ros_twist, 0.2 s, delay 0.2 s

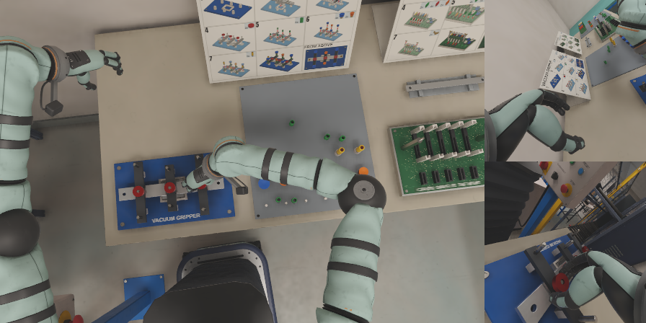R 433 -30 62, 1 -2 -100, -16 99 -2, 31, tips 13 17 105, 20 62 105, 5 61 105. L 662 123 296, 0 0 -100, -49 87 0, 50, tips 13 -8 105, 20 -71 106, 5 -71 106. Base. Camera 308 -125 1042, 17 -2 -99, -15 -99 0

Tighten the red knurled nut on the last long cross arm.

right_twist: {linear: {x: 0.002, y: 0.002, z: 0.001}, angular: {x: 0.01, y: 0.00, z: 2.03}}
right_gripper: {position: 0.031}
right_thumb: {thumb_x: 0.000, thumb_y: 0.000, thumb_z: 0.000}
right_index: {index_x: 0.000, index_y: 0.000, index_z: 0.000}
right_middle: {middle_x: 0.000, middle_y: 0.000, middle_z: 0.000}
left_twist: {linear: {x: 0.002, y: 0.002, z: -0.001}, angular: {x: 0.00, y: 0.00, z: 0.00}}
left_gripper: {position: 0.050}
left_thumb: {thumb_x: 0.000, thumb_y: 0.000, thumb_z: 0.000}
left_index: {index_x: 0.000, index_y: 0.000, index_z: 0.000}
left_middle: {middle_x: 0.000, middle_y: 0.000, middle_z: 0.000}
cmd_vel: {linear: {x: 0.000, y: 0.000}, angular: {z: 0.00}}
